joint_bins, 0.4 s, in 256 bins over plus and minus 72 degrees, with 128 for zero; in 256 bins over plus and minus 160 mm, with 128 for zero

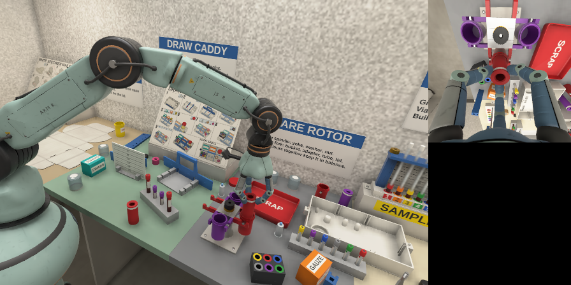R joints 59 45 66 4 66 -32, 328 -539 1033, 0 -1 -100, 88 -48 1, 28, tips 0 -21 146, 20 11 146, -20 11 146. Torso joints 311. Base. Camera -224 -674 1474, 81 39 -44, 47 -88 8

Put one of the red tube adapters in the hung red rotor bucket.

128 131 133 129 119 127 25 128 128 128 128 128 128 128 128 128 128 128 128 128
